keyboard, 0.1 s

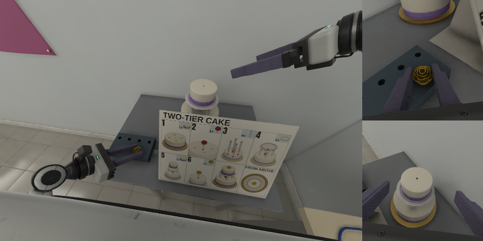R 204 174 355, -51 61 61, 77 0 64, 128. L -193 489 232, 59 57 56, 69 0 -73, 36. Base. Camera 548, 0 77 63, 100 0 0

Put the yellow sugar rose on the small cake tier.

L> r12 x2
